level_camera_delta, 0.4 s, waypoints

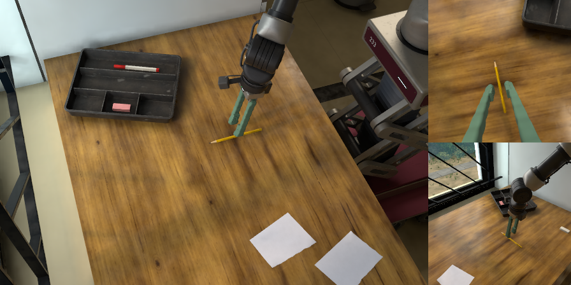R 101 1097 807, -18 98 -6, -33 -1 94, 24. Camera 1150, 3 83 56, 100 -4 0

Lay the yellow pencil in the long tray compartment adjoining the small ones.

R506504498501499498500
